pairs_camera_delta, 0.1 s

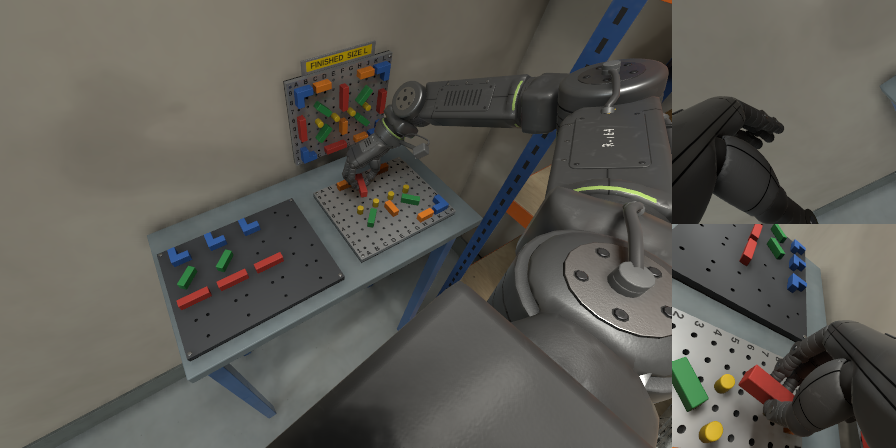R 57 -92 723, 0 60 80, -98 15 -11, 10, tips 12 28 104, 20 51 105, 5 51 105, -9 36 47, -18 35 43. L -426 77 281, 0 60 80, 62 62 -47, 81, tips 13 10 103, 18 -89 104, 3 -90 105, -11 -90 102, -24 -88 86. Base. Head -38 53. Camera 1480, 0 -60 -80

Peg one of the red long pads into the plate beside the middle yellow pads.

R: position x=+22 y=-13 z=+23 rotation rx=+0.2 ry=-7.7 rz=-10.2 grip=-10 thumb thumb_x=+2 thumb_y=+16 thumb_z=-6 index index_x=-1 index_y=-9 index_z=-3 middle middle_x=+0 middle_y=-8 middle_z=-3 ring ring_x=+0 ring_y=+0 ring_z=+0 little little_x=+0 little_y=+0 little_z=+0 | L: position x=+0 y=+0 z=+0 rotation rx=+0.0 ry=+0.1 rz=-0.1 | base forward=+0 left=+0 turn_left=+0.0
